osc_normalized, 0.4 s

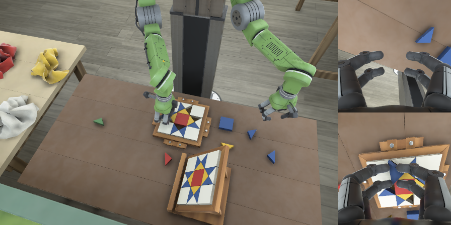R 452 -14 52, 0 -1 -100, -100 9 0, 11, tips 19 -16 131, 18 11 131, -18 11 131, -18 -13 132. L 351 422 79, 0 0 -100, 39 -92 0, 39, tips 18 27 131, 18 -28 131, -18 -28 130, -18 28 131. Base. Camera 950 181 914, -51 -18 -84, -27 96 -4

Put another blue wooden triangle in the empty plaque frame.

[-0.009, 0.050, -0.047, -0.001, -0.001, -0.005, 1.00, 0.000, 0.000, 0.000, 0.000, 0.000, 0.000, 0.000, 0.000, 0.000, 0.000, 0.000, 0.000, 0.000, 0.002, -0.001, 0.000, 0.000, 0.000, 0.37, 0.000, 0.000, 0.000, 0.000, 0.000, 0.000, 0.000, 0.000, 0.000, 0.000, 0.000, 0.000, 0.000, 0.000, 0.000]
